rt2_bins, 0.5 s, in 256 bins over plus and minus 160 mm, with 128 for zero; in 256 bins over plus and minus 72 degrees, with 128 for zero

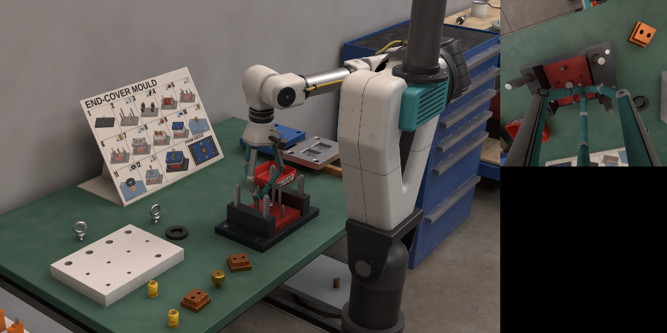R 446 -227 943, 1 -1 -100, 72 70 0, 3, tips 0 -7 199, 7 4 199, -8 4 199. Base. Camera -454 1026 1735, 54 -73 -42, -80 -60 3

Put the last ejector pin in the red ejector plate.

0 127 128 123 128 128 128 255 128 128 128 128 128 128 128 128 128 128 128 128
